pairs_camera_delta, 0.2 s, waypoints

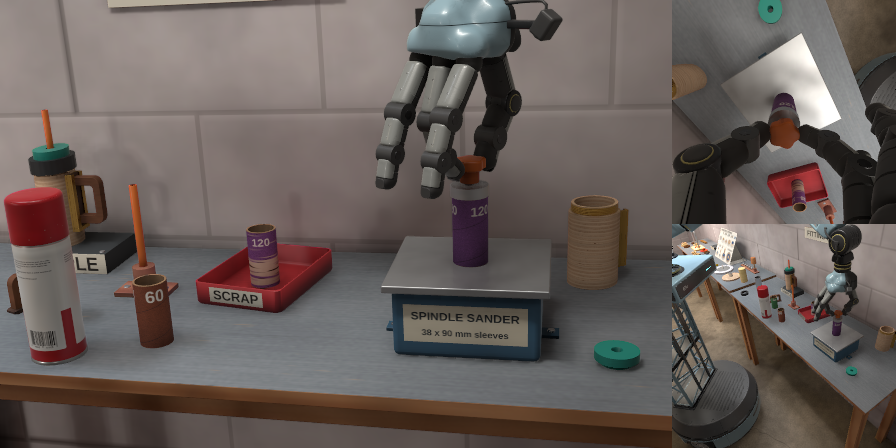R 141 -72 931, 6 95 30, -73 25 -64, 27, tips 0 -26 176, 30 95 176, 0 24 177, -30 95 176. Base. Camera 424, -6 -95 -30

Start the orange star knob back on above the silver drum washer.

position x=+0 y=+0 z=+0 rotation rx=-0.1 ry=-1.0 rz=-0.3 grip=-14 thumb thumb_x=+0 thumb_y=+3 thumb_z=-1 index index_x=+0 index_y=+0 index_z=+0 middle middle_x=+0 middle_y=-4 middle_z=-1 ring ring_x=+0 ring_y=+0 ring_z=+0 | base forward=+0 left=+0 turn_left=+0.0
